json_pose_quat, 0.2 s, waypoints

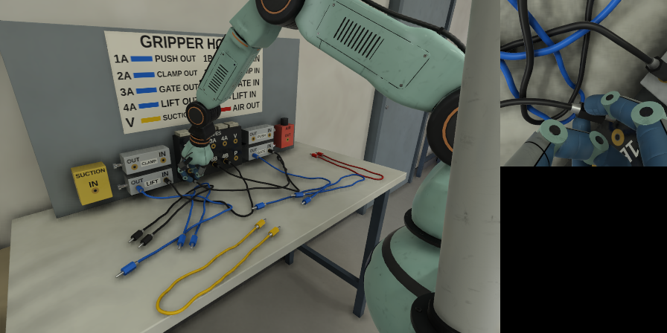R 628 132 51, 36 1 -93, 93 4 36, 19, tips 0 28 99, 12 3 143, -11 4 143. Base. Camera -104 485 413, 72 -58 -37, -63 -78 -1
{"arm": {"position": [0.628, 0.132, 0.051], "rotation": [0.129, 0.681, 0.708, 0.133], "gripper": 0.019, "thumb": [0.000, 0.028, 0.099], "index": [0.012, 0.003, 0.143], "middle": [-0.011, 0.004, 0.143]}, "base": [0.000, 0.000, 0.000]}

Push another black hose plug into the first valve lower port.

{"arm": {"position": [0.636, 0.118, 0.056], "gripper": 0.004, "thumb": [0.000, 0.028, 0.100], "index": [-0.002, 0.001, 0.135], "middle": [0.002, 0.002, 0.136]}}
